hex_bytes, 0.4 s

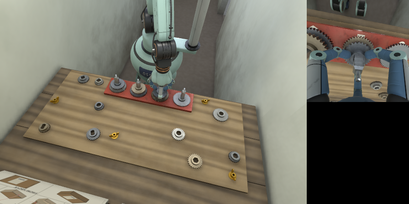R 56 674 559, 0 100 0, 83 0 -55, 35, tips 0 -26 132, 22 13 132, -22 12 132. Base. Camera 730, 3 81 59, 100 -3 0

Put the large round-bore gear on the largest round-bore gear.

82E8B64B5800800800ABE8007E680781F80D8027E1810802800800800
